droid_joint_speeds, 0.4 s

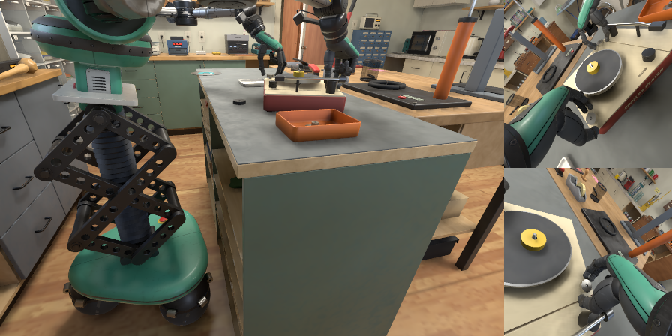R joints 104 60 -98 88 87 -51 9, 620 -280 930, -1 -1 -100, 93 36 -2, 35, tips 14 21 124, 24 72 125, 6 72 125, -10 40 64, -22 40 56. L joints 100 30 -91 98 72 -58 31, 541 -27 936, 0 1 -100, -75 66 1, 35, tips 15 -21 124, 23 -72 125, 6 -72 126, -10 -41 63, -21 -40 57. Torso joints 216. Base. Camera 72 -900 1057, 37 80 -47, 91 -41 1

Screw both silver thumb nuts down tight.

[-0.32, -0.43, 0.49, -1.02, 1.14, -0.82, -2.58, 0.63, 0.000, 0.000, 0.000, 0.000, 0.000, 0.000, 0.000, 0.000, 0.000, 0.000, 0.000, 0.000, 0.000, 0.000, 0.000, 0.03, -0.42, -0.06, -0.02, -0.63, -1.06, 2.02, 0.63, 0.000, 0.000, 0.000, 0.000, 0.000, 0.000, 0.000, 0.000, 0.000, 0.000, 0.000, 0.003, -0.001, 0.003, 0.003, 0.000, 0.000, 0.000, 0.000]
